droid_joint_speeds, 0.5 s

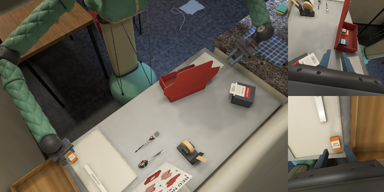R joints 48 73 -61 79 81 -76 -10, 717 -747 74, -1 1 -100, 25 -97 -1, 50. L joints 73 56 -82 90 124 -69 -75, 806 278 236, -13 -69 -71, -99 16 2, 35. Torso joints 832. Base. Camera 1205 -505 1151, -45 23 -86, 54 84 -5

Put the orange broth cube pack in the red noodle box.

[-0.02, -0.01, 0.00, -0.02, 0.00, 0.02, -0.01, 0.55, 0.00, 0.00, 0.00, 0.00, 0.00, 0.00, 0.00, 0.69, -0.001, 0.000, 0.000, -0.002]
